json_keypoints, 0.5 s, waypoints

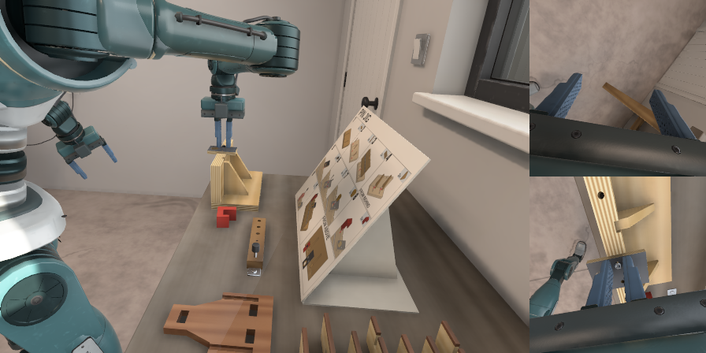R 487 -39 978, 1 -1 -100, 61 -80 1, 15. L 299 316 861, 49 9 -87, 83 -36 43, 88. Base. Camera -146 -682 1240, 73 57 -37, 63 -78 5
{"right": {"points": [486.0, -38.0, 1097.7, 476.4, -25.3, 977.5, 497.5, -53.1, 978.0]}, "left": {"points": [239.9, 304.8, 965.1, 343.5, 296.7, 884.3, 253.6, 335.2, 837.7]}, "base": [0.0, 0.0, 0.000]}

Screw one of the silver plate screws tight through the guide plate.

{"right": {"points": [486.0, -38.2, 1097.3, 480.7, -31.5, 977.1, 493.0, -47.3, 977.4]}, "left": {"points": [240.0, 304.8, 965.2, 343.7, 296.7, 884.5, 253.8, 335.2, 837.9]}}
